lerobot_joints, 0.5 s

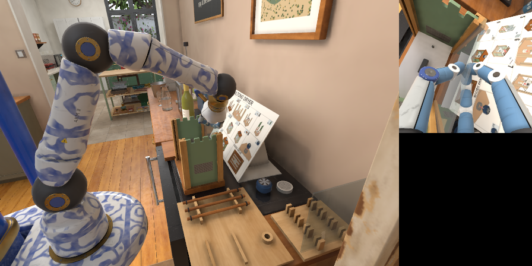R joints -8 20 -2 99 52 63 -17, 522 229 224, 6 70 -71, 100 -6 3, 0, tips 0 -9 146, 5 4 146, -5 4 146. Torso joints 536. Base. Camera 303 -471 539, 21 87 -44, 96 -27 -6
{"j1.pos": -8.4, "j2.pos": 19.7, "j3.pos": -2.0, "j4.pos": 98.9, "j5.pos": 51.5, "j6.pos": 62.5, "j7.pos": -16.6, "grip.pos": 0, "thumb_x.pos": 0.0, "thumb_y.pos": -9.1, "thumb_z.pos": 145.8, "index_x.pos": 4.8, "index_y.pos": 4.3, "index_z.pos": 145.8, "middle_x.pos": -4.9, "middle_y.pos": 4.4, "middle_z.pos": 145.7, "t1.pos": 536.3, "forward.pos": 0.0, "left.pos": 0.0, "turn_left.pos": 0.0}

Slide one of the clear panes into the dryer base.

{"j1.pos": -8.2, "j2.pos": 21.0, "j3.pos": -1.5, "j4.pos": 100.7, "j5.pos": 52.6, "j6.pos": 60.3, "j7.pos": -19.1, "grip.pos": 28, "thumb_x.pos": 0.0, "thumb_y.pos": 20.2, "thumb_z.pos": 124.5, "index_x.pos": -28.2, "index_y.pos": -16.6, "index_z.pos": 111.9, "middle_x.pos": 27.2, "middle_y.pos": -15.7, "middle_z.pos": 111.4, "t1.pos": 536.4, "forward.pos": 0.0, "left.pos": -0.1, "turn_left.pos": 0.0}
